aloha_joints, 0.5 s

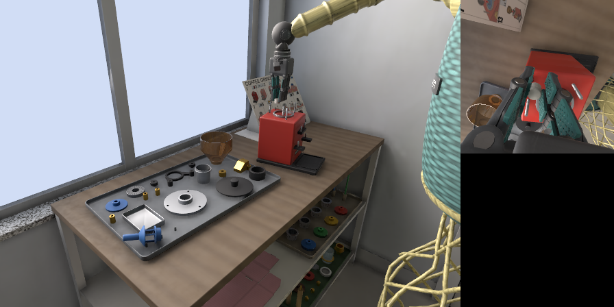R joints 140 70 19 107 100 65 -51, 626 -556 1025, -1 1 -100, -97 24 1, 20. Torso joints 787. Base. Camera 301 628 1327, 38 -83 -42, -91 -42 1
[2.444, 1.222, 0.336, 1.863, 1.740, 1.134, -0.895, 0.18, 0.787, 0.000, 0.000, 0.000]

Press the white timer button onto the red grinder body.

[2.422, 1.212, 0.342, 1.851, 1.748, 1.119, -0.901, 0.10, 0.787, 0.000, 0.000, 0.000]
